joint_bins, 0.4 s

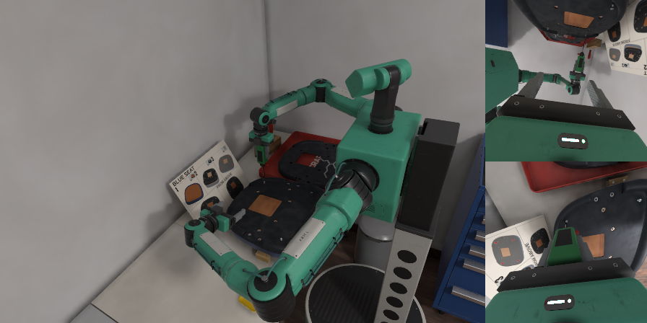R joints 92 30 -92 99 90 -88 -21, 588 -98 995, 2 -1 -100, -100 1 -2, 42. L joints 49 83 -62 105 160 -67 -95, 477 330 1039, 0 -96 -26, 100 0 0, 90. Torso joints 643. Base. Camera -120 1047 1877, 49 -67 -56, -84 -53 -10

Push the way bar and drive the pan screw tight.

123 128 126 128 123 132 128 74 128 128 128 128 128 128 128 208 128 128 128 128
